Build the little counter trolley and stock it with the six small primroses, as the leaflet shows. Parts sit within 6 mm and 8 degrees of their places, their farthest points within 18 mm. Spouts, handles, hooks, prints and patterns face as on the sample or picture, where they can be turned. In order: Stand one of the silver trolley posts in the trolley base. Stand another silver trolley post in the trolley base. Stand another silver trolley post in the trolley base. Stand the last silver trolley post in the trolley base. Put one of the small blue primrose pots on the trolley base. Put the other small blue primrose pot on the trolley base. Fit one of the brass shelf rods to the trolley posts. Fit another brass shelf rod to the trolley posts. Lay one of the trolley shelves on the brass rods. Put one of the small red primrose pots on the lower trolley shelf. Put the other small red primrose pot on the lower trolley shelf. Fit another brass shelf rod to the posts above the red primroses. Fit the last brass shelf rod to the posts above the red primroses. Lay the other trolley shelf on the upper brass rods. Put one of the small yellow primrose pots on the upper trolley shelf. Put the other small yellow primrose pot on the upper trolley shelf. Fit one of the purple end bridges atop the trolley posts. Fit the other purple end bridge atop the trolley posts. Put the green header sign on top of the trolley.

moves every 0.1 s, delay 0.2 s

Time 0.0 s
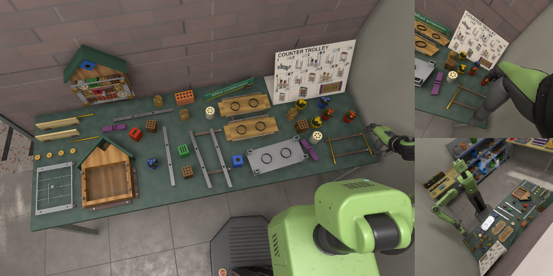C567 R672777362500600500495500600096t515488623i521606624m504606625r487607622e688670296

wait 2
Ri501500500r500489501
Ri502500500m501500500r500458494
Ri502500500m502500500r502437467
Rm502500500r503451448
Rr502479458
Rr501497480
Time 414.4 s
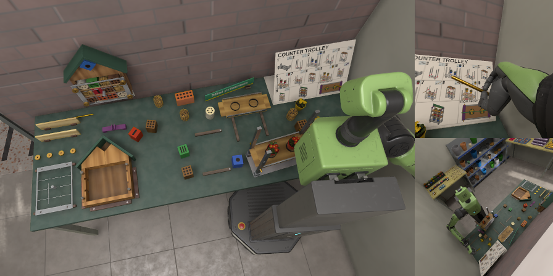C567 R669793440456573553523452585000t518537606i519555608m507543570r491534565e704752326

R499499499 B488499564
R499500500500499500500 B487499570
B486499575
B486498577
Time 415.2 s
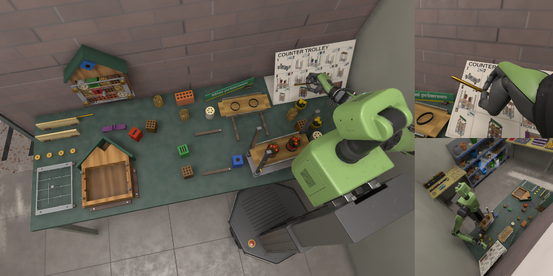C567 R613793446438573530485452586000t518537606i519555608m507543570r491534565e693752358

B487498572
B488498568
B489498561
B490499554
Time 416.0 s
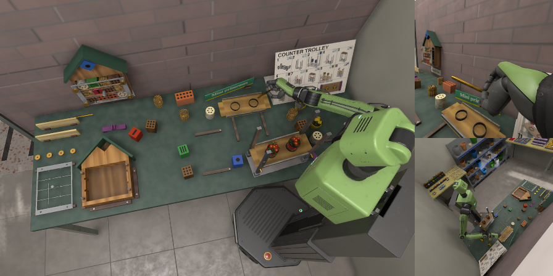C567 R569793433432573506455452575000t518537606i519555608m507543570r491534565e675752379

B499499509
hold
hold
hold
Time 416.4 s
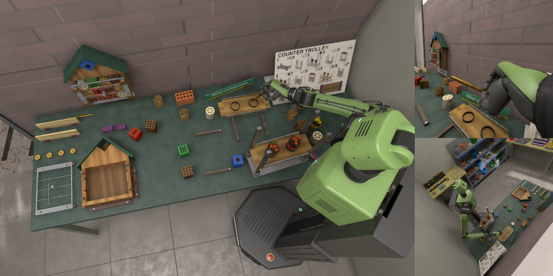C567 R565793432431573504453452574000t518537606i519555608m507543570r491534565e673752381

R500500499501499500500 B500500500
R501499497502497501500
R503498495503494502500
R504496494505490503500
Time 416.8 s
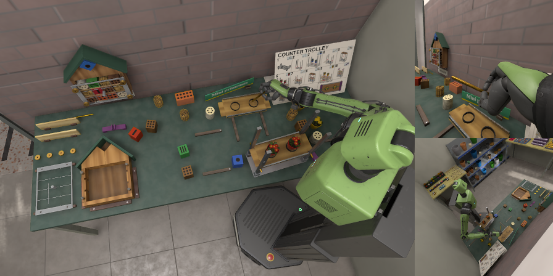C567 R565793431431572503451451572000t518537606i519555608m507543570r491534565e673752381

R506495492507487503500
R508495490507486503500
R510495488507485504500
R513495488507485504500
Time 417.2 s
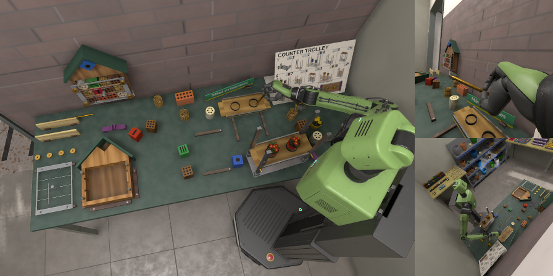C567 R567791428428570497442443558000t518537606i519555608m507543570r491534565e675747383

R515495488507484504500
R517495489507484504500
R519495489507485504500
R520495488507485505500
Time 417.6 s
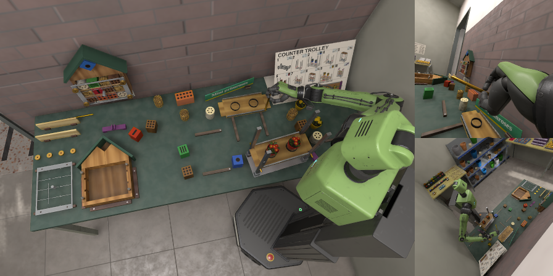C567 R573789423426566488435434537000t518537606i519555608m507543570r491534565e678741386

R523494488507484505500
R525493489506484505500
R527492491506484505500
R528491491506484505500
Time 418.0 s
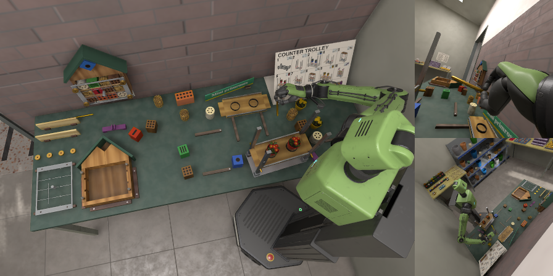C567 R583787417425563477434426514000t518537606i519555608m507543570r491534565e679735390

R529490492505485505500
R528490493505486505500
R525491494504488504500
R520492495503490503500
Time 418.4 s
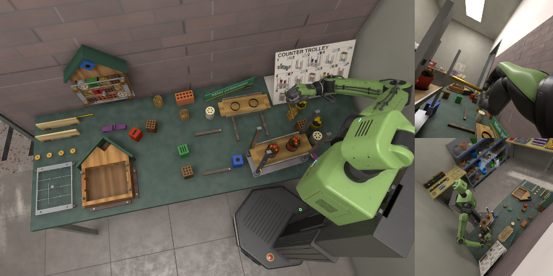C567 R595783413427560467439421494000t518537606i519555608m507543570r491534565e680728393

R514494497502493502500
R508496499501496501500
R504498499500498501500
hold
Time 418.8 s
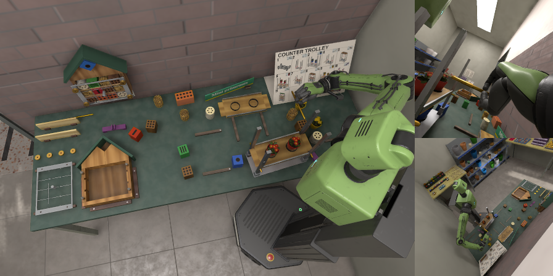C567 R601780412429559461442420484000t518537606i519555608m507543570r491534565e680725396

hold
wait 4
R500499498499500501500
R501499496499500502500
R502499494499499503500
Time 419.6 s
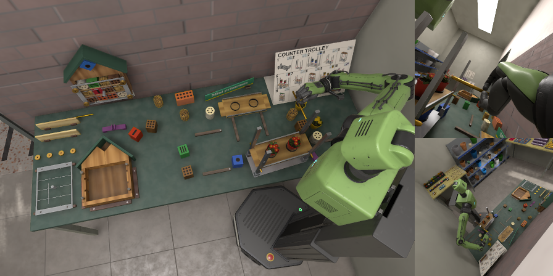C567 R602780411429558460443419485000t518537606i519555608m507543570r491534565e680725395

R502499494498499503500
R502499494498500504500
R502500494499500504500
R502500495499500503500
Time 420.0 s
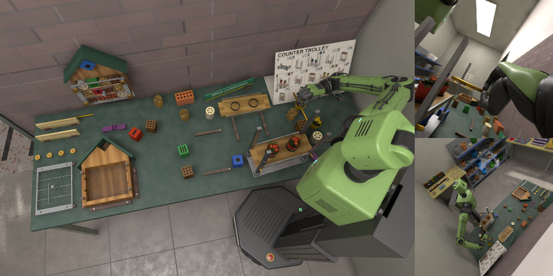C567 R602780409427554459447417486000t518537606i519555608m507543570r491534565e680726394

R502500495499500502500
R501500496499500502500
R501500496499500502500
R501500496500500502500
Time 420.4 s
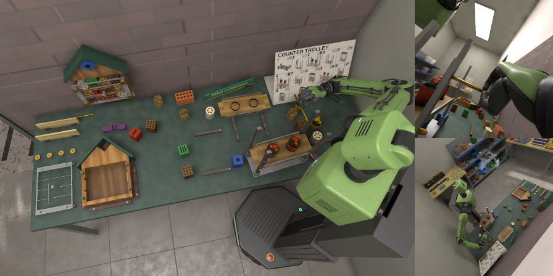C567 R603780407424550458451414487000t518537606i519555608m507543570r491534565e681729392

R501500496500500502500
R501500497
R501500498499500501500
hold
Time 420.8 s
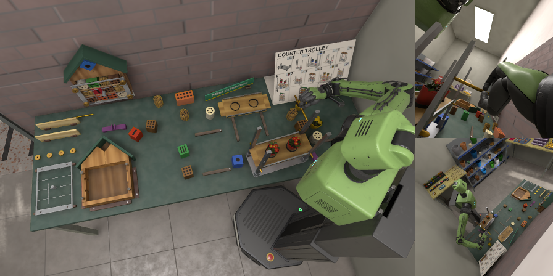C567 R604780405423547458453413488000t518537606i519555608m507543570r491534565e681730391

R500499499
hold
hold
hold
hold
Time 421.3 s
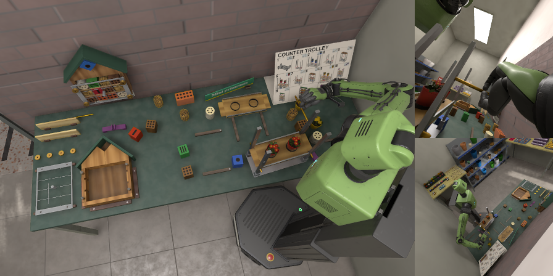C567 R604779405422547457454412488000t518537606i519555608m507543570r491534565e681731390

hold
R501500496500500502500
R502500492499500504500
R504501488498500505500
R505500485498500506500
R506500482498500507500
R506500481498500507500
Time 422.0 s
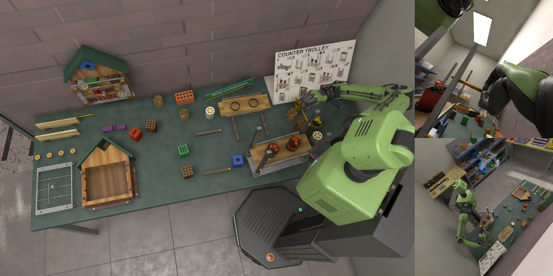C567 R605780401420541457459409490000t517537606i519555608m507543570r491534565e683734387

R506500482498500505500
R506500483498500504500
R505500486499500503500
R503499489499500502500
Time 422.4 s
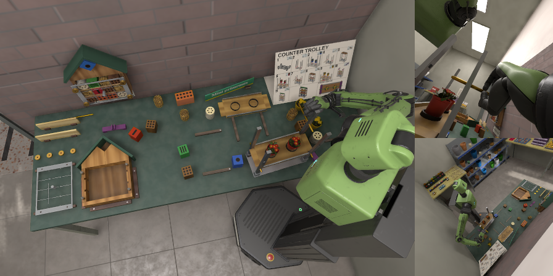C567 R607779394416533456467406492000t518537606i519555608m507543570r491534565e685736382

hold
hold
R500500500
hold
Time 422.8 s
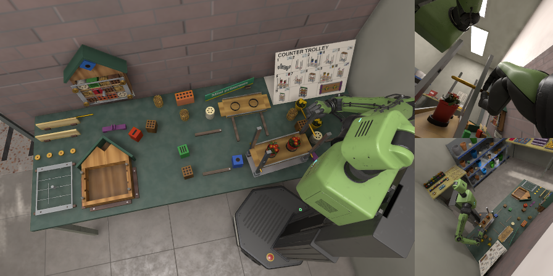C567 R608779390416530455470405493000t517537606i519555608m507543570r491534565e685737380

Rt500503499i501496498
Rt500501499i500499499
Rt500499500i500501500
Rt500498500i500502500
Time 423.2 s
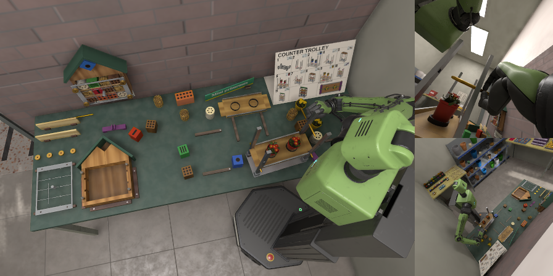C567 R608779390416530455470405493000t517537606i519555608m507543570r491534565e685737380

Rt500496500i499504500
Rt500494500i499507500r500501500
Rt500496501i499506500m500500502r500503500
Rr500505501
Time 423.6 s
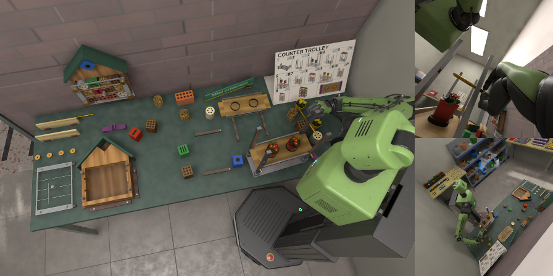C567 R608779390416530455470405493003t517533605i518559608m507543570r491534565e685737380

Rt500499501m500500502
Rt500499500i500501500m500500502r500503501
hold
hold
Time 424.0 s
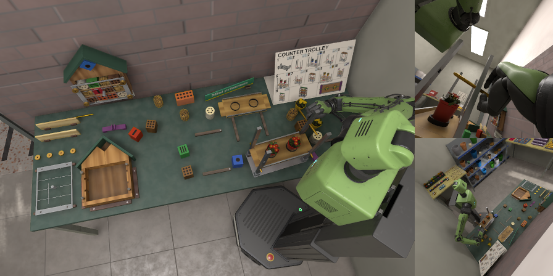C567 R608779390416530455470405493008t517531606i518564608m507543573r491540566e685737380

Rm500500501
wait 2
R499499501501499499500
R499499502501498497500
R498500502500498495500
R497500503500497493500
R497500503501496492500
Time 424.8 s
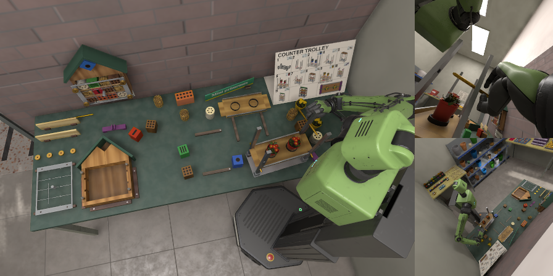C567 R608779390417533454467406492008t517530606i518564608m507543574r491540567e685734382

R497500504501496492500
R497500504501497492500
R497500503501497492500
R497500502500497492500
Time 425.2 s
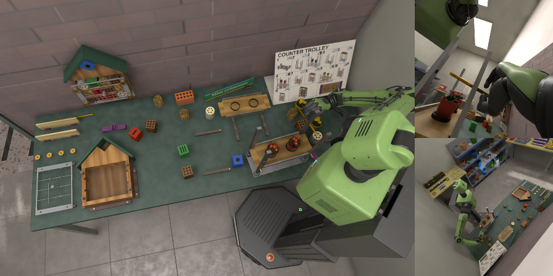C567 R607780392424542451457410490008t517530606i518564608m507543574r491540567e685728388

R497500502500497492500
R496501503501497492500
R496501503501497492500
R495501505502497492500
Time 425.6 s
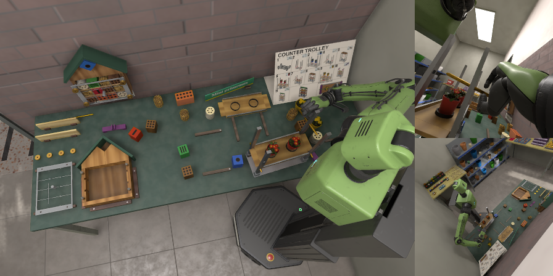C567 R606780393432551447447416487008t517530606i518564608m507543574r491540567e683723393

R494501508503498492500
R493501511503498492500
R493501512503499492500
R493502513504500492500
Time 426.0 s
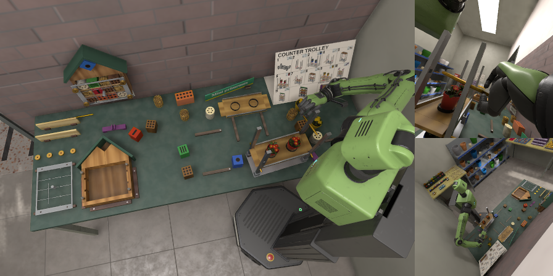C567 R604781396441560446438423483008t517530606i518564608m507543574r491540567e680717399

R494503512503500493500
R496502508503500495500
R497502505502500496500
hold
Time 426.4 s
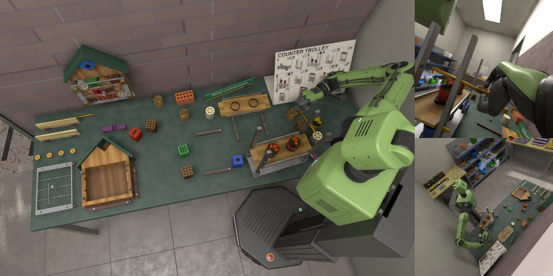C567 R602782400448568449431431479008t517530606i518564608m507543574r491540567e677713402

R499500501
hold
hold
Rt500504500i500496500
Rt500505500i500495500
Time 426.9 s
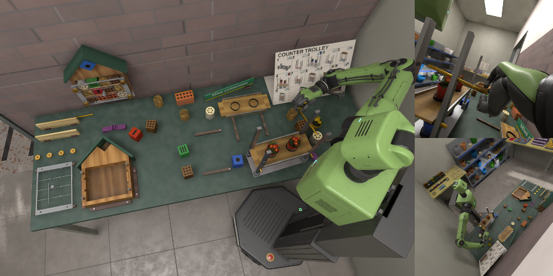C567 R602783402450571450428434478008t517530606i518564608m507543574r491540567e676712403

Ri500495500
Ri501495500
Rt500501500i501495500
Rt500501500i501495500
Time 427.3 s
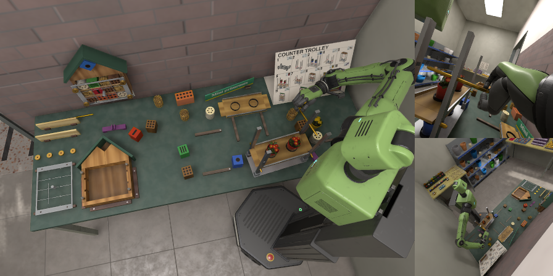C567 R602783402450571450428434478000t517535606i518558608m507543574r491540567e676712403

Rt500502500i500495500
Rt500502498i500497498r499500499
Rt501510493i502490492m500500498r499500497
Rt503518488i504484487m500500497r500500497
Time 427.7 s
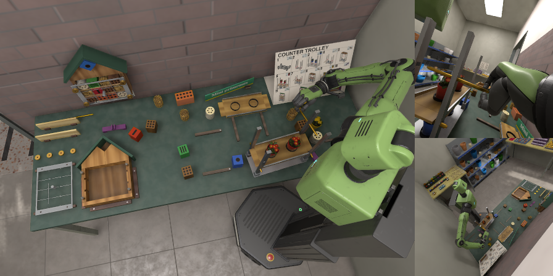C567 R602783402450571450428434478000t517536607i519554609m507543574r491540567e676712403

Rt503519489i504483488m500500497r500500497
Ri503484490m500500497r500500497
Rt500502503i499501503m499500503r500500503
Rt500503502
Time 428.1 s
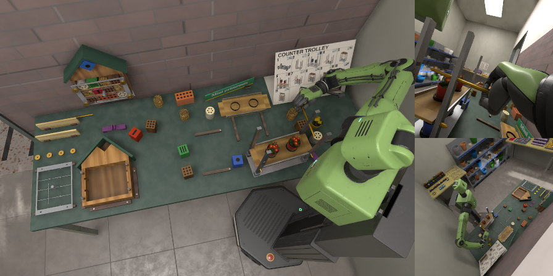C567 R602783402450571450428434478000t517540605i520550606m507543571r490540562e676712403

Rt501507497i501494497m500500502r500501502
Rt503515489i504485489m500500497r500501498
Rt503515489r500500497
Rt502511492i502489492m500500497r500496499
